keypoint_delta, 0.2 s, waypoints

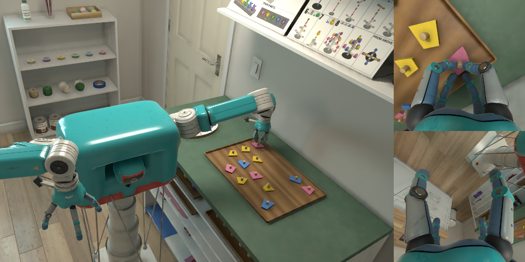R -278 772 650, 0 100 0, 87 0 49, 126, tips 0 -73 123, 72 0 123, 0 72 123, -72 0 123. L 427 1045 1472, 0 100 1, -48 -1 87, 20, tips 0 17 123, 17 0 123, 0 -17 123, -17 0 123. Base. Camera 1094, 5 57 82, 100 -9 0

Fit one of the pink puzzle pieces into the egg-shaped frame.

R500500500i500500500m500500500r500500500 L499506501497500505501500497t500500500i500500500m500500500r500500500 B500500500
